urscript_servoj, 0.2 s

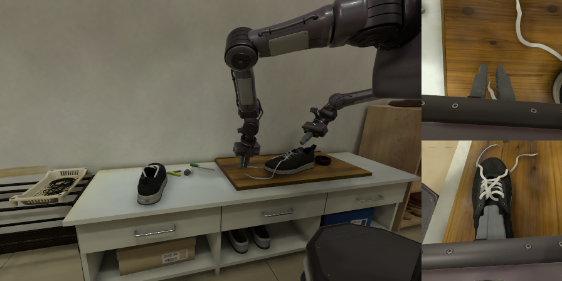R joints 60 30 -82 72 -52 24 -154, 497 5 557, -15 75 -64, 98 19 0, 0. L joints 76 57 -119 90 -33 -15 -63, 495 323 457, 29 -2 -96, -5 -100 1, 13. Torso joints 472. Base. Camera -331 704 808, 94 -25 -25, -25 -97 2
servoj([1.0480, 0.5307, -1.4377, 1.2509, -0.9103, 0.4216, -2.6908]) # right
rq_move(255) # right
servoj([1.3225, 0.9862, -2.0781, 1.5675, -0.5844, -0.2700, -1.1022]) # left
rq_move(226) # left
set_torso([0.472])
set_base([0.000, 0.000, 0.0000])

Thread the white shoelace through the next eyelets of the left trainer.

servoj([1.0475, 0.5290, -1.4389, 1.2476, -0.9096, 0.4224, -2.6922]) # right
rq_move(254) # right
servoj([1.3407, 1.0110, -2.1049, 1.5720, -0.4518, -0.2321, -1.2926]) # left
rq_move(219) # left
set_base([0.000, 0.000, 0.0001])
